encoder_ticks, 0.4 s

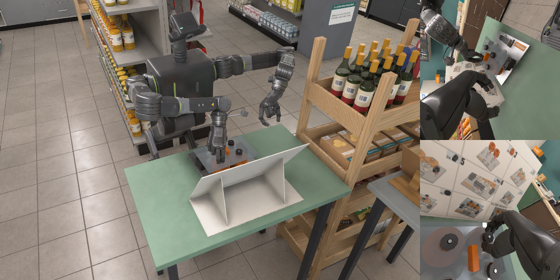R joints 111 11 -104 107 74 -98 128, 447 -15 98, 0 0 -100, 83 -56 1, 26, tips 17 27 124, 24 66 125, 7 69 126, -10 43 56, -22 42 51. L joints 107 78 -88 121 111 -62 -63, 418 258 172, 48 4 -88, 7 99 9, 45, tips 15 -17 124, 24 -76 125, 6 -77 125, -10 -40 66, -21 -39 59. Torso joints 259. Base. Camera 1320 -508 992, -70 35 -63, 46 89 -1
3313,2170,860,3265,2887,935,3508,26,17,27,124,24,66,125,7,69,126,-10,43,56,-22,42,51,3267,2935,1048,3421,3312,1348,1336,45,15,-17,124,24,-76,125,6,-77,125,-10,-40,66,-21,-39,59,259,0,0,2048

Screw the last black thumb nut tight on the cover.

3312,2170,859,3265,2890,937,3504,34,16,22,124,23,72,125,7,72,126,-10,41,62,-22,40,56,3267,2935,1048,3419,3312,1348,1335,45,15,-17,124,24,-76,125,6,-77,125,-10,-40,65,-21,-39,59,259,0,0,2048
